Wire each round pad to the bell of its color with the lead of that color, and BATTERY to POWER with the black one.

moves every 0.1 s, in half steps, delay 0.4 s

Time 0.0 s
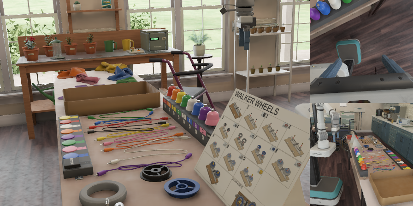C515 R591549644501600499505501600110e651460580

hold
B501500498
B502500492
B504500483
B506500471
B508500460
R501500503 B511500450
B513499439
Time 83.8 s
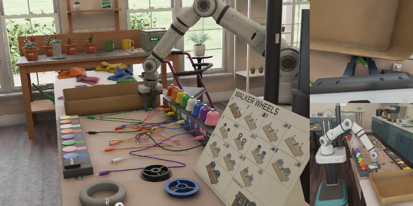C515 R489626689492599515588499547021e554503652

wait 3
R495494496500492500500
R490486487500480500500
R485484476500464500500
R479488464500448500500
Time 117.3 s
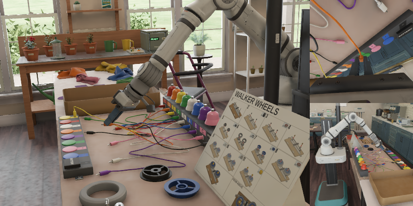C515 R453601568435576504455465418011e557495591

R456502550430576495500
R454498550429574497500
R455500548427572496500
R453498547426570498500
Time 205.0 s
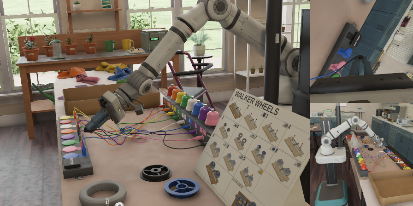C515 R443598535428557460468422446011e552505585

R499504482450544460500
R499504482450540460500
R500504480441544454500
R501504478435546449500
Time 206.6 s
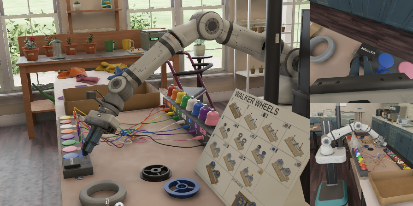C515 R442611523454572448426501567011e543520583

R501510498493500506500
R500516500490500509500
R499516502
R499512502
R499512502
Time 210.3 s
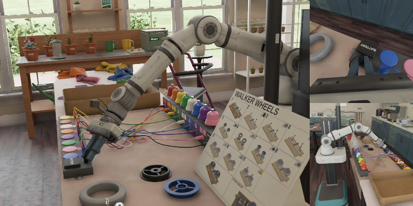C515 R442618524450567445426501568020e542523583

R507490503
R512478512
R524460526501498503500
R534448537502496501515
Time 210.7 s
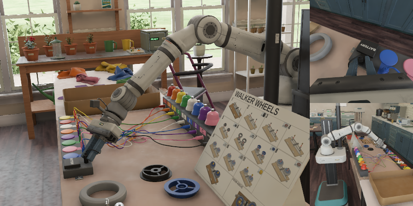C515 R442618524450567445427501568020e542523583

R543434552
R545430570501496498529
R535446583
R528458589500498496525
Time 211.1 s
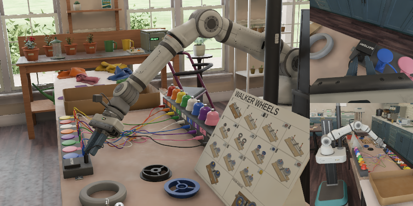C515 R445611529450568446426500567021e545515586

R524464589
R522466589502500496522
R520468588
R521466586
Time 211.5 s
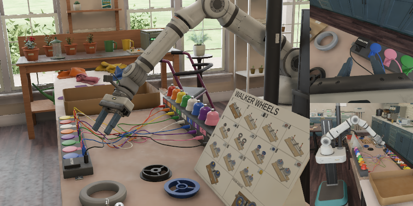C515 R453599545452568445425501566058e551500596

R520466588500502500500
R521468586
R519470581500502500500
R517474571
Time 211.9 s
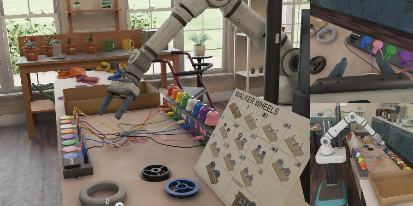C515 R458592564453569445425502566080e557491606

R512480551499500502500
R508488532
R502494514
hold
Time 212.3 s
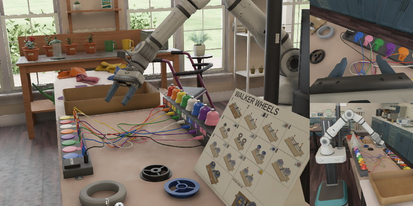C515 R462585581452569446426502567080e562485615

R500500500
hold
hold
hold
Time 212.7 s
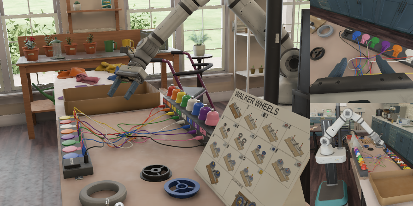C515 R463583585452568445426502567080e564484617

hold
hold
hold
hold
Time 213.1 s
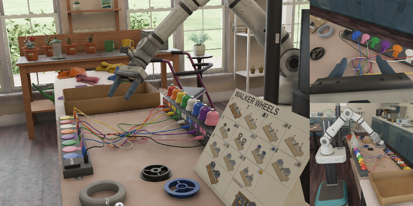C515 R463583585452568445426502567080e564484617

hold
hold
hold
hold
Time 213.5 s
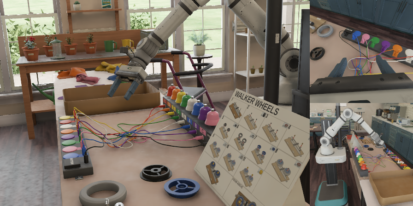C515 R463583585452568445426502567080e564484617

done
